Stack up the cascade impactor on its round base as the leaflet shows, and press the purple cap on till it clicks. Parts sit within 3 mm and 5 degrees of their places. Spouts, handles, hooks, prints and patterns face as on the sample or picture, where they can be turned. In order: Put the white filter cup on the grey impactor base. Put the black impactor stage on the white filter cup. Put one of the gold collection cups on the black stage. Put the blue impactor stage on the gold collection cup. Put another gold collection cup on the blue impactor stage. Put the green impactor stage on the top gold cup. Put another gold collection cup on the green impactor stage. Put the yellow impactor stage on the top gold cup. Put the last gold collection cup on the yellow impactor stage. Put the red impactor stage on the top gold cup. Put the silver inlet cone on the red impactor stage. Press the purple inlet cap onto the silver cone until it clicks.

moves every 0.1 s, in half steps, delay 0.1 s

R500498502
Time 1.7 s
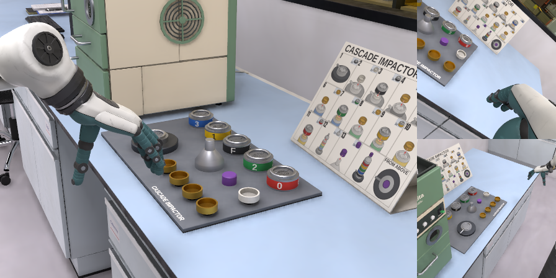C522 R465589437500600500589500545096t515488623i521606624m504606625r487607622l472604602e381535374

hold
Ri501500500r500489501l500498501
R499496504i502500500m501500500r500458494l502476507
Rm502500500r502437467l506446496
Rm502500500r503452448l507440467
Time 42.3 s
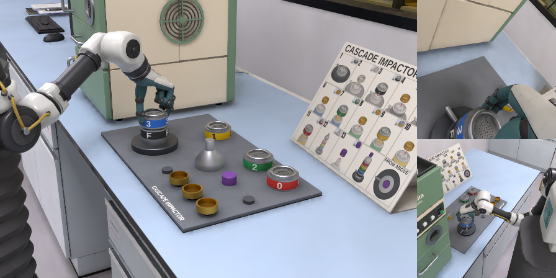C522 R465619577500600500565500576064t515506625i524585626m506586625r490543556l478542551e399598504

hold
hold
R498500500t501514500i499493500m500493499
Rt501500500i500500501m500499500
Rt500498500i500502500m500502500
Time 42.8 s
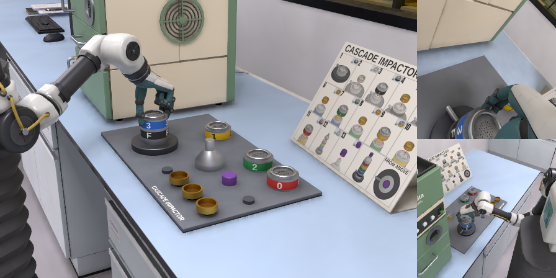C522 R465620577500600500565500576066t515505625i524586626m506586625r490543556l478542551e399598503

Rt500496500i500504500m500504500
Rt500492500i500510499m500510500r500499502l500499501
Rt500493500r501497503l501497503
Rt500497500r500498506l501498505
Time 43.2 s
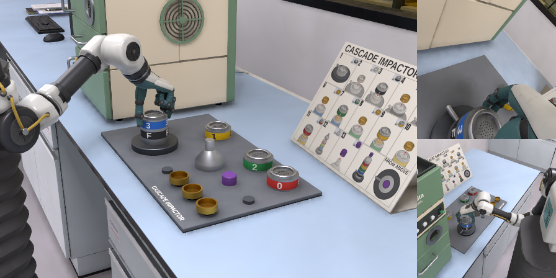C522 R465620577500600500565500576083t515497625i524595625m506595626r490541558l478540552e399598503

Rm500501500r500499504
R498488500r500500503l500500502
R498476500r500500502l500501503
R500460500500502500500r500500502
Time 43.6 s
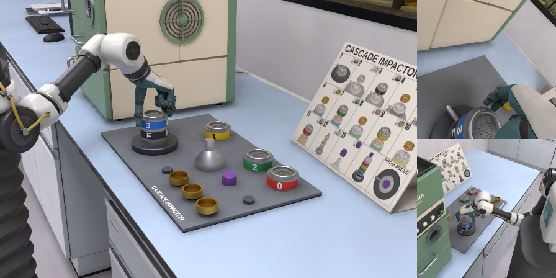C522 R465618577500600500565500576085t515497625i524596625m506596626r490540563l478539556e399598504

R501446496500504500500r500500502l501500502
R507442479500508500500r500500502
R513450453500514500500r500500502l500500501
R523466427500520500500l500500501
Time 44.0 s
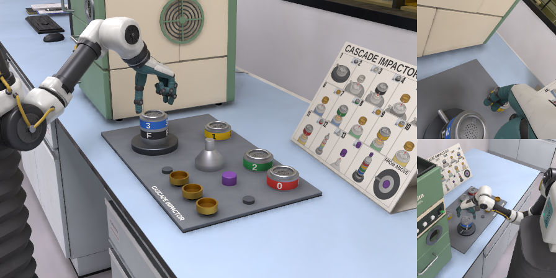C522 R467608572500600500570500572085t515497625i524596625m506596626r490540565l479539559e404597502

R530484410500526500500
R531502402500532500500
R529516404500534500500
R528526410500534500500
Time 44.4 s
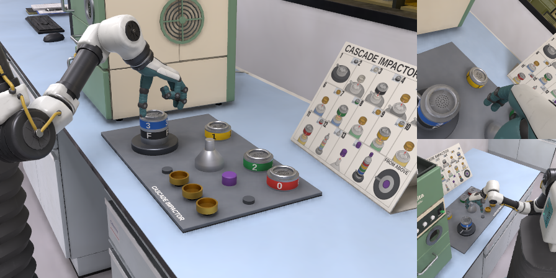C522 R473608553500600500583500556085t515497625i524596625m506596626r490540566l479539559e415592476

R529534414498536500500
R527544417498536500500
R527554417500534500500
R526558423500530500500
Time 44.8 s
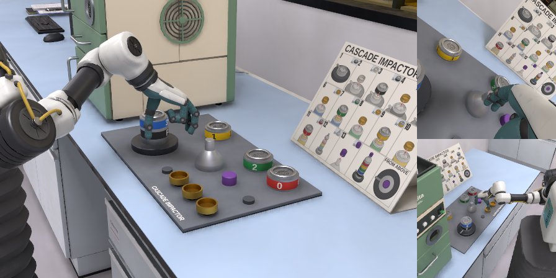C522 R479617535500600500594500534085t515497625i524596625m506596626r490540566l479539559e421579454

R523562429500526500500
R516554449500520500500
R509538470500512500500
R504522487
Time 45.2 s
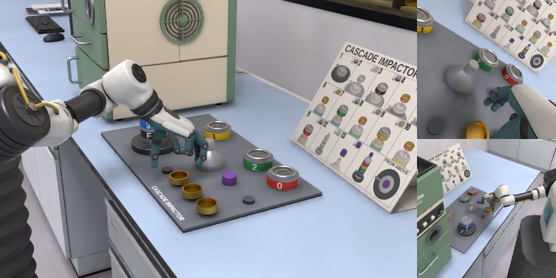C522 R483628523499600501598501520085t515497625i524596625m506596626r490540566l479539559e421574447

hold
hold
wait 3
R501498504
R501498506
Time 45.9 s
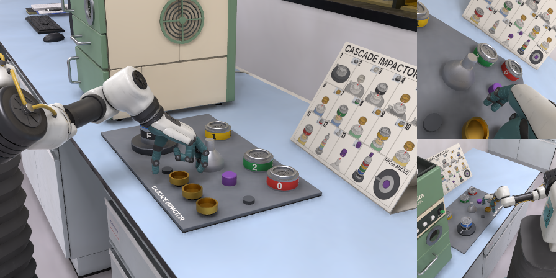C522 R483630523499600500598501520085t515497625i524596625m506596626r490540566l479539559e421574447

hold
hold
hold
R500508502498500498500t500511500i499488500m500489500
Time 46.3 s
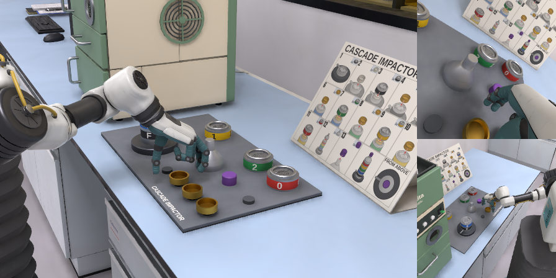C522 R483630523499600500598501520085t515497625i524596625m506596626r490540566l479539559e421575447

R501518504
R499522504t500510500i500495500m500495500
R498518502t500502500i500498500m500497500
Ri500498500
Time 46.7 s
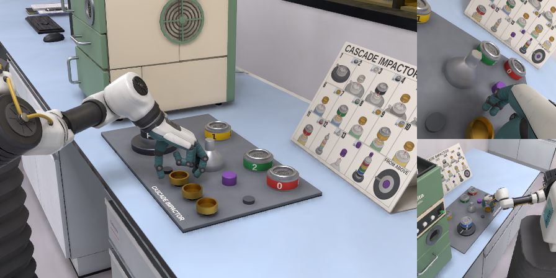C522 R483634523500600499598500520064t515508625i524586625m506587626r490540566l479539559e417579450

R498502502t500507500i500493500m500494499r500500499l500500499
Rt500503499i500498500m500498499r500501500l500499500
Rt501513499i500494500m500494499r500500498l500500498
Rt500504500i500494500m500495501r500500501l501500501
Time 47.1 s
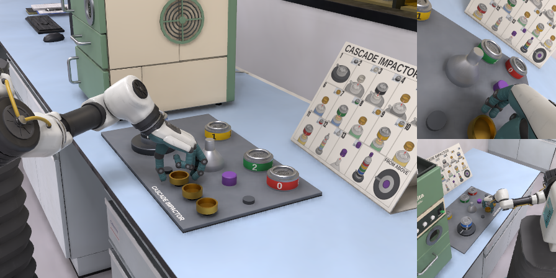C522 R483635523500600499598500520052t515514624i524581625m506582625r490541565l478539559e416579450

Rt500511500i500488500m500489501
Rt499509500i500489500m500489500
Rt500502500i500499500m500499500
Rt501509498i499499499m500499498r500500498l500500498
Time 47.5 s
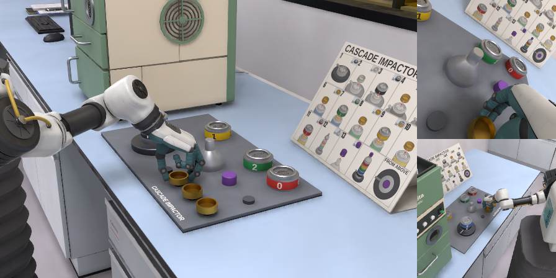C522 R483634523500600500598500520040t515519625i524573626m506574626r490540566l479539560e416579450

Rt501516496i499496498m500496497r500500497
R500496502t501516496i499493498m500493497r500500497l501500497
R498484502t501516497i499490498m500490498r500500497
R497470507502498500500t501515497r500500497l501500497
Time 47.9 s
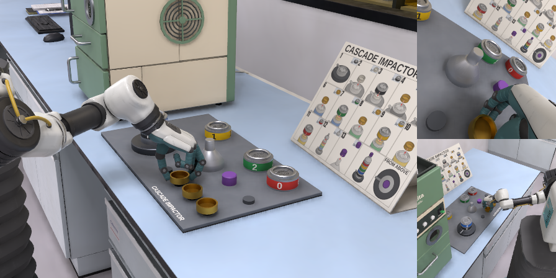C522 R483634523500600500598500519038t515522624i524574625m506575625r490540563l479539557e417579450

R492448524502490500500r500500497
R486432541500482500500t501516496i499491499m500492498r500500497l500500498
R480424562500476500500r500500497l500500498
R474428577500470500500
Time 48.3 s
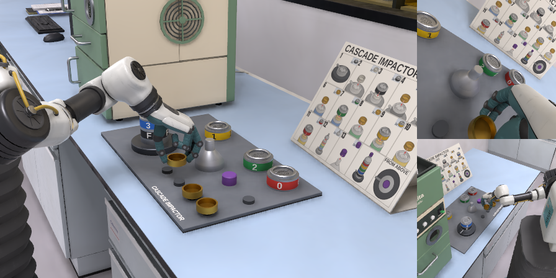C522 R481622530500600500595500530038t515521624i524573625m506574625r490540559l479539554e422576450

R469436588500466500500r500501498l500501498
R468446590500466500500
R468458592500466500500
R468466594500466500500r499501499l500501499
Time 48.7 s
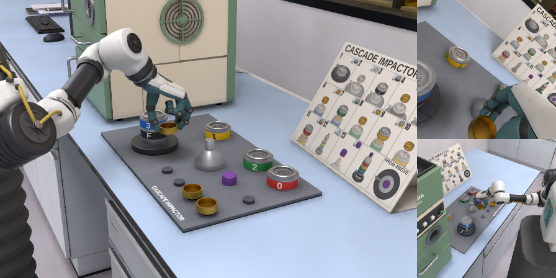C522 R475610548500600501586499552038t515521624i524573625m506574625r491541557l479540552e417589469

R467476598500466500500
R465486599500468500500
R465500597500472498500r500502499l500501499
R469510584500476498500
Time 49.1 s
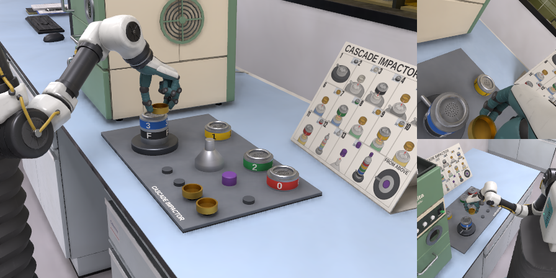C522 R468608568500600501572499570038t515521624i524573625m506574625r490542556l478541551e406597497

R477516560500484500500
R487516532500492500500
R494510513
hold
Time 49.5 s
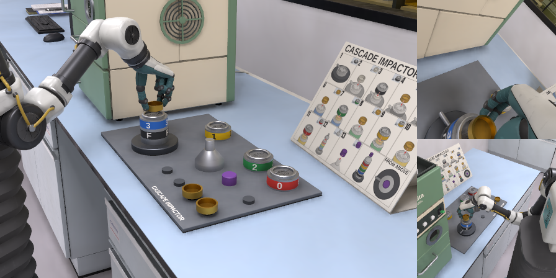C522 R465611577500600500566500575038t515521624i524573625m506574625r490543556l478542550e401597506

hold
hold
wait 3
R498498498
hold
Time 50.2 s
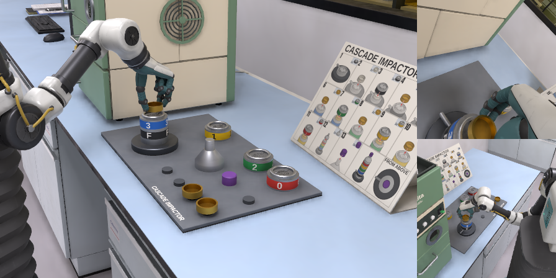C522 R465611577500600500566499575038t515521624i524573625m506574625r490543556l478542550e401597506

hold
hold
R496498501
R496502501
R494504501498500500500
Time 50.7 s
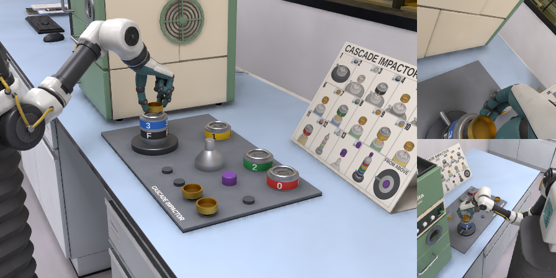C522 R465612577500600500566499575038t515521624i524573625m506574625r490543556l478542550e400597506

R494506501
R496506501
R496506499
hold
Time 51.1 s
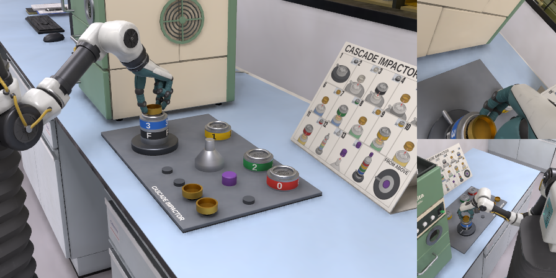C522 R464613577500600500566500575038t515521624i524573625m506574625r490543556l478542550e399598506

R498500500
hold
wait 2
Rt501508499i499496499m500496499
Rt500501500i500499500m500499500
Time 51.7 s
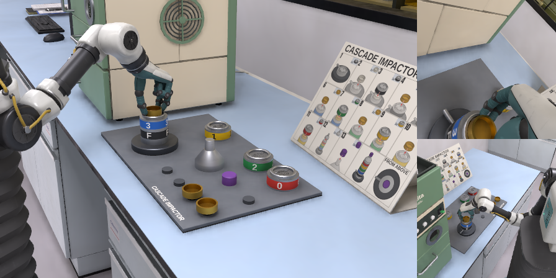C522 R464614577500600500566500575038t515521624i524573625m506574625r490543556l478542550e399598506

Rt500498500i500502500m500502500
Rt500496500i500504500m500504500
Rt500490500i500511500m500511500r500499502l500499501
Rt500478500i500521500m500523500r500497504l501498505
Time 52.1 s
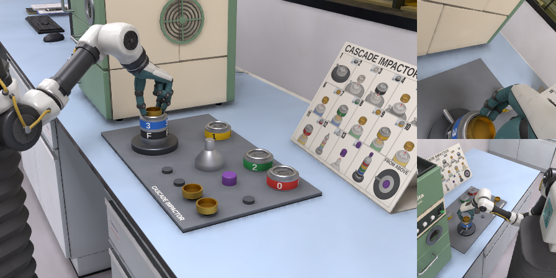C522 R464614577500600500566500575049t515515624i524579626m506580625r490543556l478542551e399598506

Ri500519500m500518500r500499505l500499504
Rr500499503l500500504
Rr500500502l501499504
Rr500500502
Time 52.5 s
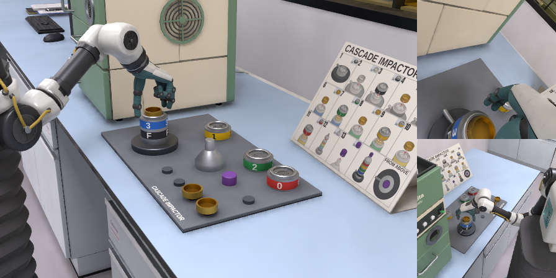C522 R464614577500600500566500575086t515496624i524597626m506598625r490541561l478540556e399598506

R498490500r500500502l501499503
R496480501502500500500r500500502
R505472495r500500502
R524472488r500500502
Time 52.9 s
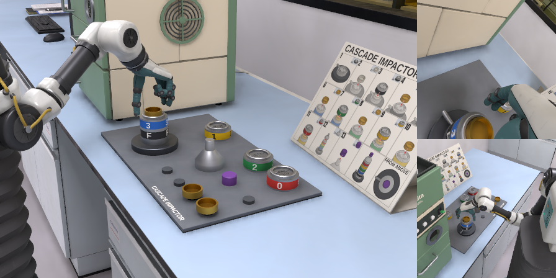C522 R465611576500600500566499575087t515496624i524598626m506598625r490541564l479539559e400598506

R551476478
R576480466r500499501
R594488457
R602496453
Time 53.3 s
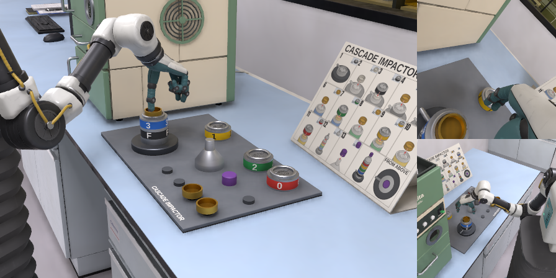C522 R479608570500600500566500575087t515496624i524598626m506598625r490540566l479539559e420593493

R602506453
R600512456
R598520456
R600526456
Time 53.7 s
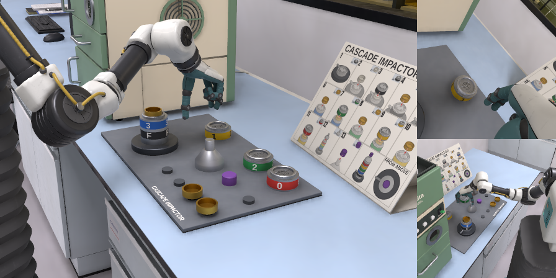C522 R501611560500600500566500575087t515496624i524598626m506598625r490540566l479539559e437581480

R596532456
R594538457
R589544459
R579548465
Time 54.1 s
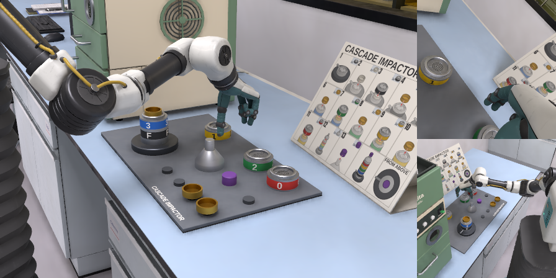C522 R521619551499600500566500575087t515496624i524598626m506598625r490540566l479539559e444575480

R560544472500498498500
R538534484
R517520493
hold
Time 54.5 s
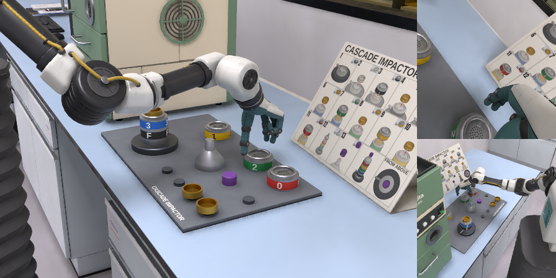C522 R531627547500600501566500576087t515496624i524598626m506598625r490540566l479539559e447574486

hold
hold
hold
R496514499
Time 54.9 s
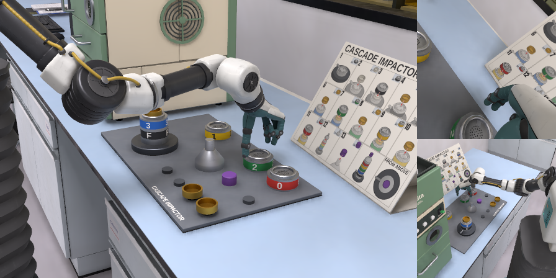C522 R530627547500600500566500576087t515496624i524598626m506598625r490540566l479539559e447574487

R496530499498502500500
R496534499
R498526500
R498514500
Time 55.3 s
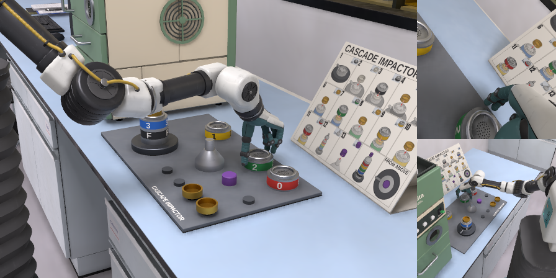C522 R530634547500600500566501575087t515496624i524598626m506598625r490540566l479539559e446575489

hold
hold
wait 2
Rt500507500i500495500m500494500
Rt500513500i500489500m500488500
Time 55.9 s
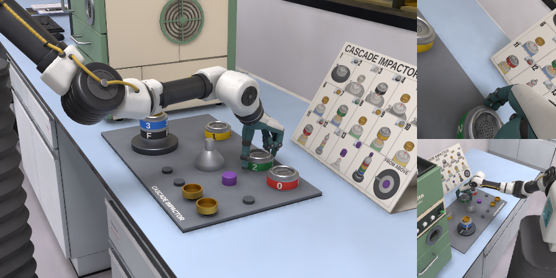C522 R530635547500600500566500575083t515498624i524596626m506596625r490540566l479539559e445576490

Rt500512500i500489500m500488500
Rt500511500i500489500m500488500
Rt500505500i499500500m500498500
Rt500515499i499497500m500495499r500501498l500500498
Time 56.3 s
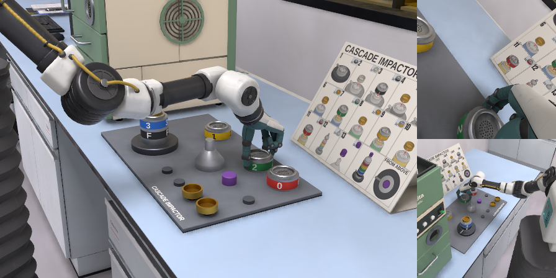C522 R530635547500600500566500575067t516505624i524587626m506587626r490540566l479539559e445576490

Rt501526498i499492500m500490498r500500497
Rt501527497i500488500m500487498r500500497l501500497
R496494501t501528496i499486499m500485497r500500497
R496482501r500500497l501501498
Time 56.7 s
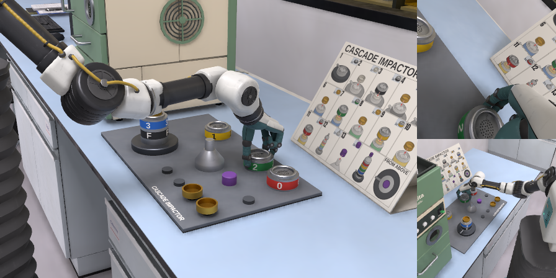C522 R530635547500600500566500575064t515508624i524587626m506588625r490540562l479539556e445576490

R493468505502500500500r500500497l500500498
R479444518m500485498r500500497l500500498
R461430533
R442424544r500501498l500501498
